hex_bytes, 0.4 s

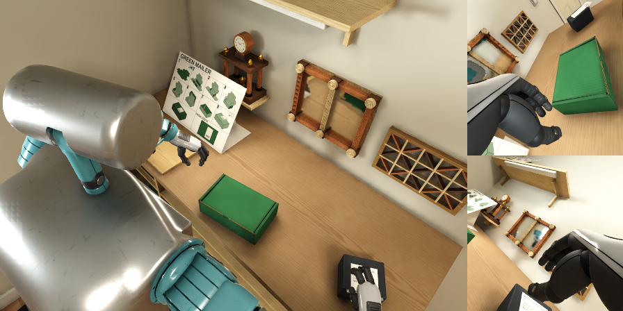R 322 848 338, 5 69 73, 16 -72 67, 34, tips 15 22 125, 21 71 125, 4 71 125. L -138 842 761, 9 100 0, -100 9 0, 29, tips 15 -24 124, 21 -69 125, 4 -69 125. Base. Camera 1000, 0 73 69, 100 0 0

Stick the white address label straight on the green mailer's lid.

61657E5F65FE67280CA67800800800800800800800800800800800800800800800B2D800800800800800800800800800800800800
